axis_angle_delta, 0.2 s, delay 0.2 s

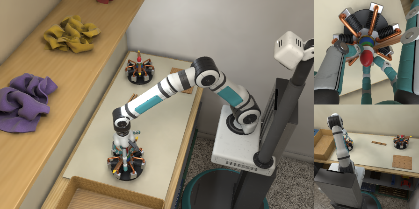R 577 266 164, 0 0 -100, 100 5 0, 32, tips 0 -24 147, 105 -34 136, 14 20 146, -14 19 147, -113 -37 129. Base. Camera 172 1082 1487, 19 -64 -74, -96 -28 0

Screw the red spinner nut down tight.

position: 0.0 0.0 0.0; rotation: 0.00 0.00 1.00 47.8; gripper: 3.2; thumb: 0.0 0.0 0.0; index: 0.9 -0.3 -0.8; middle: 0.0 0.0 0.0; ring: 0.0 0.0 0.0; little: 0.0 0.0 0.0
base: 0.0 0.0 0.0
